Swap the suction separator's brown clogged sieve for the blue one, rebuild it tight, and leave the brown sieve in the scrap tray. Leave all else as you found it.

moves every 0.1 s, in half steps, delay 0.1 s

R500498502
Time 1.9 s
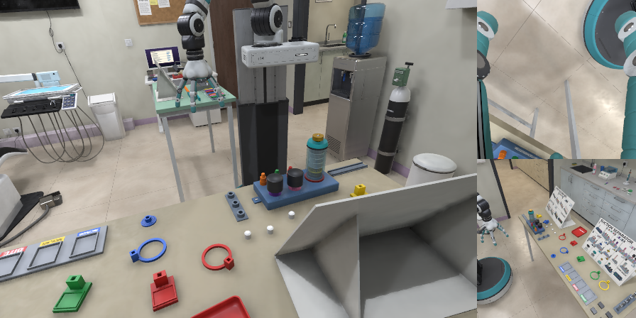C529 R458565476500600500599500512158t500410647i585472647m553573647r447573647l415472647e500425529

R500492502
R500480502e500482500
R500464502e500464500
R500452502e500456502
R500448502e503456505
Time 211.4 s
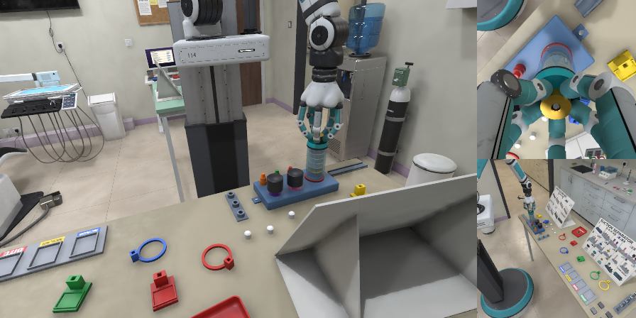C529 R548574405499600500511500401024t500480645i519493646m512516645r489516646l480493645e510427447

R496498501500604500500
R497498503500604500500i486507492r506488493l511505494
R495496503500604500500
R497496503500604500500
R497498503500604500500
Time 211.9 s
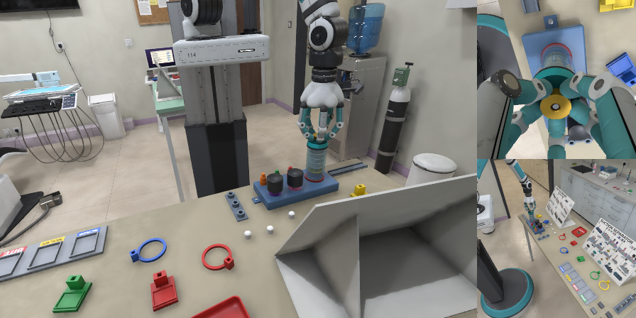C529 R548574405500600501423500436024t500479646i519493646m512515645r489516646l480493646e510427447

R497498503500604500500
R497496503500602500500
R497498503500602500500
R497498503500602500500
R497496503500570502500
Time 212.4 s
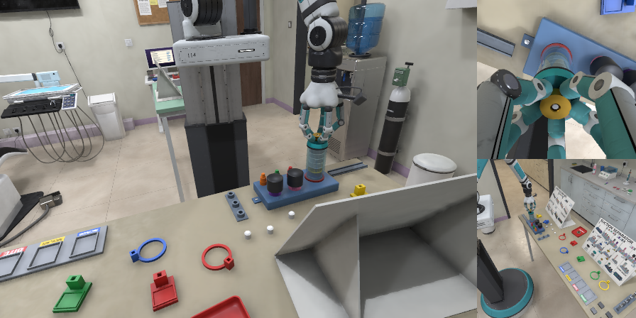C529 R548574405500600501404500529024t500479646i519494646m512515645r488516646l480493646e509426446

hold
R498498502500504500500t500507496i489506493m493492494r505489494l511504494
Rt500505498i491505495m495494496r504492496l508503496
Rt500504498i493505496m495494497r503493496l507503497
Rt500502500i497502499m498497499r502497499l503501499
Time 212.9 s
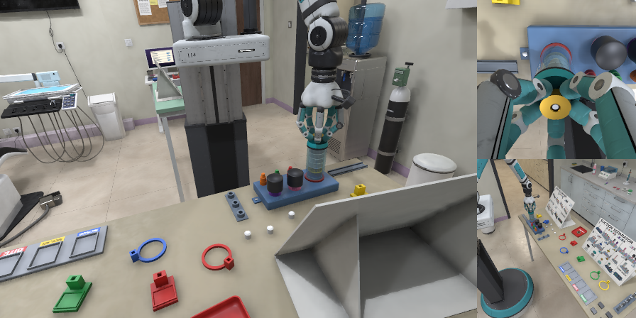C529 R548574405500600501418500557024t500479645i519494645m511516645r488516646l480493646e510427446

R498496502500498500500t500500499i500499500m500499500r501500500l500501500
R497498503500496500500t500499500m500500499r500501500l499500500
R497498503500494500500i500500499m500500499
R498498502500464500500t500499499i501500499m500501499r499501499l499500499
R498498502500422500500t500498500i502500500m501502500r499502500l498500500
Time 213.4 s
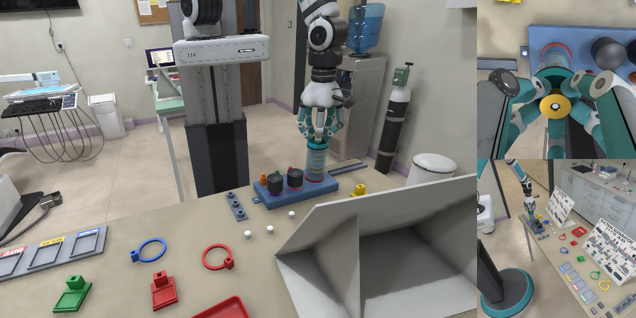C529 R548574405500600501414499552028t500477646i520493646m512517645r487518646l478492646e509426447

R498498500500400498500t500498500i502499500m502502500l498500500
R498498500500398498500r499501500l499500500
R496498501500398500500i501499500r499501500
R497498503500398500500t500499500i502500500m501501500r498502500l499500500
R498498502500398500500t500499501i502500501m501502501
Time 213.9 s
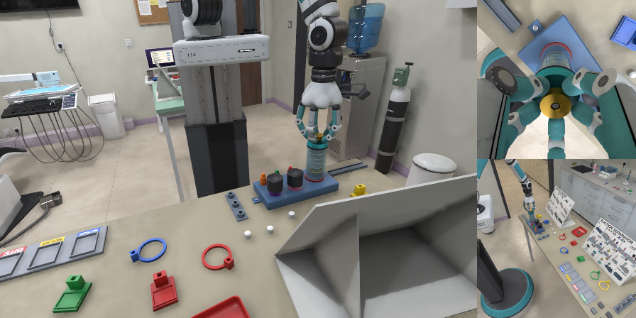C529 R548574405499600500408500462032t500475646i523492646m514519645r486519646l477492646e510427447

R498496502500398500500t500499501i502500501m501502501l498500501
R498498500500398500500
R498498500500398500500t500499500
R498498502500398500500
R497498503500398498500
